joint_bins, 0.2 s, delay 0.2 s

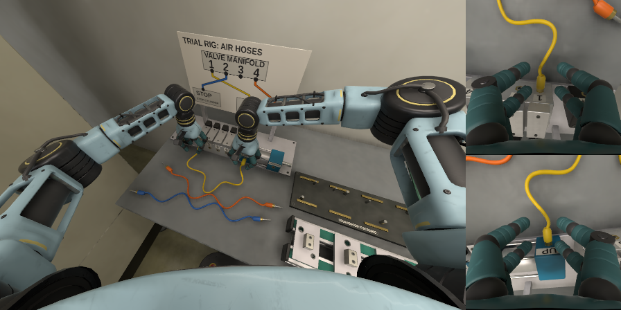R joints 97 22 -112 94 98 -70 7, 459 -54 86, -4 2 -100, 49 87 0, 32, tips 19 -24 131, 19 24 131, -19 24 131, -19 -24 131. L joints 69 29 -73 79 71 -94 -60, 536 141 85, -2 0 -100, 29 96 0, 32, tips 18 25 131, 19 -24 131, -19 -24 131, -19 24 131. Torso joints 756. Base. Head -2 54. Camera 128 -2 586, 58 -2 -81, -3 -100 0

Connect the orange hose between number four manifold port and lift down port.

131 140 123 152 118 132 189 77 128 128 128 128 128 128 128 128 128 128 128 128 120 140 134 139 126 128 172 77 128 128 128 128 128 128 128 128 128 128 128 128 128 128 128 128 128 128
